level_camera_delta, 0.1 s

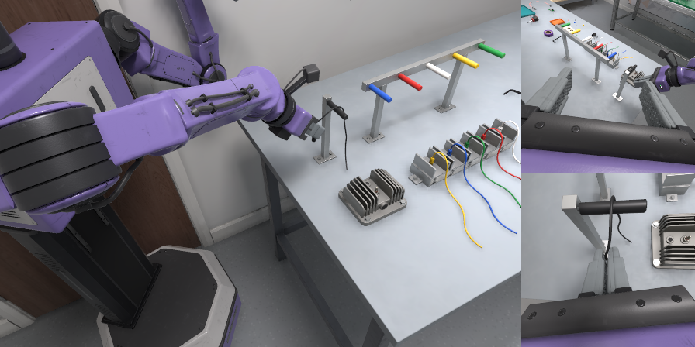R 66 473 575, 55 74 38, 57 0 -82, 8. L -58 237 809, 82 36 -44, -49 3 -87, 94. Camera 1410, -8 72 69, 99 11 0

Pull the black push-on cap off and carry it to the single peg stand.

R510542499500500500492 L500500500
